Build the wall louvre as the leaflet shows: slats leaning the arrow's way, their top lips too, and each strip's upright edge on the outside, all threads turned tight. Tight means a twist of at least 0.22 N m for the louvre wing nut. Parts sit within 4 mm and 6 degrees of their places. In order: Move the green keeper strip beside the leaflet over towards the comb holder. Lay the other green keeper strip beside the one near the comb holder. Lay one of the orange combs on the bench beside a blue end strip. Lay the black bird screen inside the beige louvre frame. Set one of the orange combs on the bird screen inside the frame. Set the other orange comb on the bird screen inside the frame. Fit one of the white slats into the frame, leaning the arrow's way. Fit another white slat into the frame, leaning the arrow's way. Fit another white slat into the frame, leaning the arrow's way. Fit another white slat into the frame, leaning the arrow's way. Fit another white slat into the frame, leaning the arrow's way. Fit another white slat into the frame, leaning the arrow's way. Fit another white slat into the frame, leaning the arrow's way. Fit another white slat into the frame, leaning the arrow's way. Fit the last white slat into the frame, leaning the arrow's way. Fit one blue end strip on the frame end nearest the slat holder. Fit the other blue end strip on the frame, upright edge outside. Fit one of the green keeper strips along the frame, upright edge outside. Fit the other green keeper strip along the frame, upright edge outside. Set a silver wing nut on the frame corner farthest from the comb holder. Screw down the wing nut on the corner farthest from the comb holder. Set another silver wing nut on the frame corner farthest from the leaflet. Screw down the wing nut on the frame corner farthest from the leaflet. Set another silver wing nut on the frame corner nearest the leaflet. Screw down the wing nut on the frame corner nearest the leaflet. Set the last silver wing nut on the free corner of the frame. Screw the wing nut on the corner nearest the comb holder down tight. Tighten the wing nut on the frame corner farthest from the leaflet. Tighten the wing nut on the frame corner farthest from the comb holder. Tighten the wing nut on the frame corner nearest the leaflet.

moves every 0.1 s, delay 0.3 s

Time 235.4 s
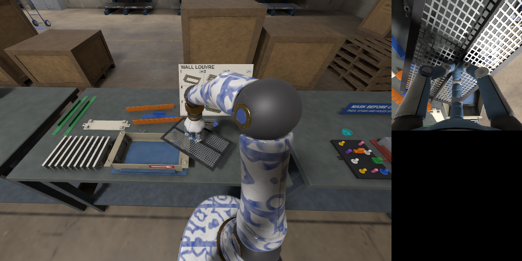C549 R489644358501600501452501412000t500488646i506503646m496503646e525541296 E500549

R439504486500479501500
R447503487500481500500
R456503490500485501500
R469502493500490501500
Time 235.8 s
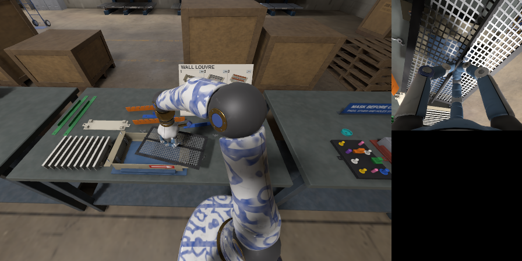C549 R462646352501600500483500401000t500488646i506503646m496502646e514545300 E500549

R481500496500493501500
R492499498
hold
hold
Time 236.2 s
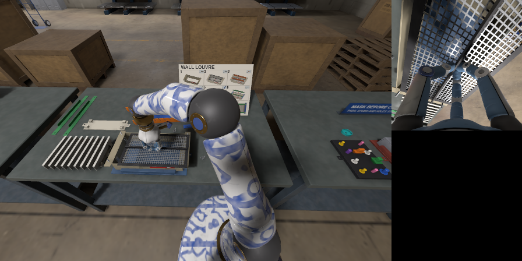C549 R450647350500600500498500400000t500488646i506503646m496502646e508550303 E500549

hold
hold
hold
hold
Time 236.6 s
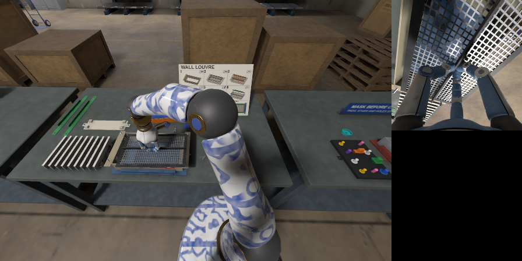C549 R450647350500600500498500400000t500488646i506503646m496502646e508550303 E500549

hold
R494501513500500498500
R486504524500501497500
R483509522500501497500
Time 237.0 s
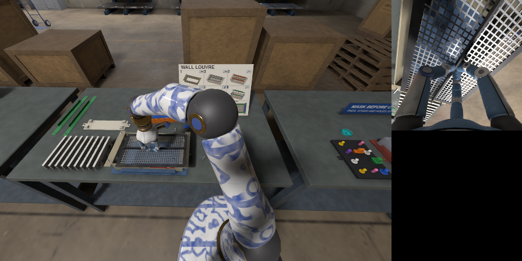C549 R450647350500600500497500400000t500488646i506503646m496502646e508550303 E500549

R486512512500501497500
R491512504
R497512501
R500512500
